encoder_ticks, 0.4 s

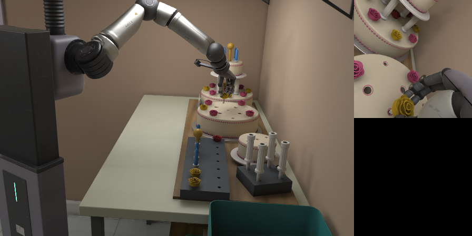R joints 130 5 -49 92 87 -42 -86, 512 -436 167, -1 0 -100, 98 -19 -1, 24, tips 13 20 105, 19 57 105, 5 57 105, -9 36 47. Torso joints 774. Base. Camera -799 -1044 547, 80 51 -32, 54 -84 3
3532,2107,1488,3097,3039,1569,1068,24,13,20,105,19,57,105,5,57,105,-9,36,47,774,0,0,2048

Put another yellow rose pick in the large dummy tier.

3423,2091,1531,2883,2969,1554,1230,9,14,36,100,18,48,103,5,49,102,-9,36,47,774,0,0,2048
